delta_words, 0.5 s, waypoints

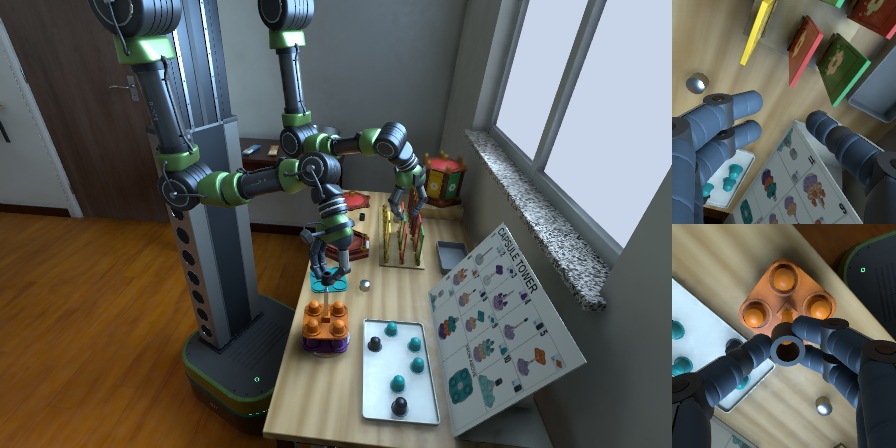R -7 509 603, -13 98 -12, -69 0 72, 14, tips 0 -16 145, 12 14 147, -12 16 147. L 229 519 909, 3 99 -12, 96 1 26, 30, tips 0 24 146, 12 -23 146, -12 -23 147. Base. Camera 722, 1 53 85, 100 -3 0

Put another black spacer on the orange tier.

R right 1 down 10 away 2 tipaway 5 tipright 2 close 13t500505498i500496499m500496498 L right 0 open 1t500500500i500500500m500500500 B500500500
